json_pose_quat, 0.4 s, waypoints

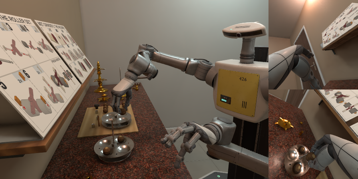R 680 -199 225, 3 -14 -99, 97 23 -1, 26, tips 15 30 134, 25 72 135, 7 72 136, -11 46 60. L 722 214 237, 89 3 -46, -44 -23 -87, 104, tips 9 10 133, 25 -111 135, 7 -113 136, -11 -44 71. Base. Camera 1027 575 558, -46 -85 -27, -87 49 -5
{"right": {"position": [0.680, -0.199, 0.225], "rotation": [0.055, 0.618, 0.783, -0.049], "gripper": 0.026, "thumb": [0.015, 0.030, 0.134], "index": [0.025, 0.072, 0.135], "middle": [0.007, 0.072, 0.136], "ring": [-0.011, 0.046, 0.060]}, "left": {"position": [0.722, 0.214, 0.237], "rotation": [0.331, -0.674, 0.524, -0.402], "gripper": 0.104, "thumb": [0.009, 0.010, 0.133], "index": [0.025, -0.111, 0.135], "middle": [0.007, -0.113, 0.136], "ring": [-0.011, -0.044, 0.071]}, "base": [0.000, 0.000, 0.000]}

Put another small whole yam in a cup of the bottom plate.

{"right": {"position": [0.704, -0.153, 0.178], "rotation": [0.058, 0.574, 0.816, -0.040], "gripper": 0.011, "thumb": [0.014, 0.040, 0.131], "index": [0.025, 0.069, 0.134], "middle": [0.007, 0.065, 0.133], "ring": [-0.011, 0.045, 0.061]}, "left": {"rotation": [0.331, -0.673, 0.525, -0.402], "index": [0.026, -0.113, 0.135], "middle": [0.006, -0.113, 0.136]}}
